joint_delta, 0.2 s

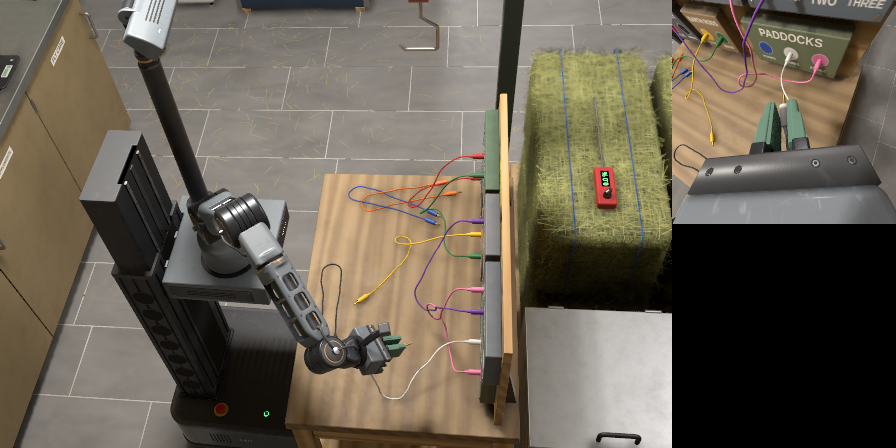R joints 49 40 83 -114 -67 -114, 546 -313 218, 72 46 -52, 53 -85 -2, 12. Torso joints 524. Base. Camera 699 -1162 1812, -17 59 -79, 98 14 -10

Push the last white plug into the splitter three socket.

R469506449522615610488 B500500500
